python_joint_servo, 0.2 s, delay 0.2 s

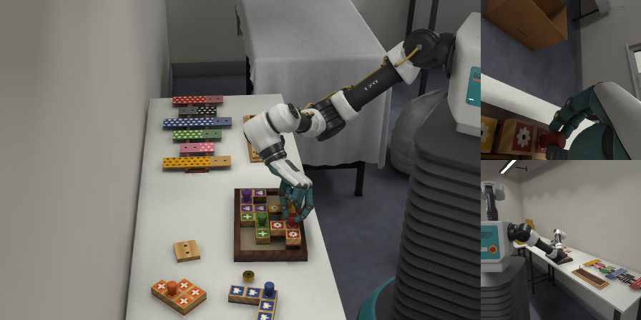R joints 29 42 99 86 -93 -88, 518 -314 84, 43 12 -89, -15 99 6, 14, tips 15 32 124, 23 61 125, 5 62 125, -10 43 56, -22 42 51. Torso joints 270. Base. Camera 1692 274 1034, -72 -46 -52, -53 85 -1
arm.servo_j([0.512, 0.729, 1.721, 1.493, -1.624, -1.537])
arm.gripper.move(0.014)
arm.move_thumb(0.015, 0.032, 0.124)
arm.move_index(0.023, 0.061, 0.125)
arm.move_middle(0.005, 0.062, 0.125)
arm.move_ring(-0.010, 0.043, 0.056)
arm.move_little(-0.022, 0.042, 0.051)
torso.move(0.270)
base.move(0.000, 0.000, 0.000)

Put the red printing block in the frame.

arm.servo_j([0.502, 0.721, 1.710, 1.486, -1.616, -1.552])
arm.gripper.move(0.000)
arm.move_thumb(0.013, 0.045, 0.119)
arm.move_index(0.023, 0.057, 0.123)
arm.move_middle(0.005, 0.053, 0.121)
arm.move_ring(-0.011, 0.043, 0.056)
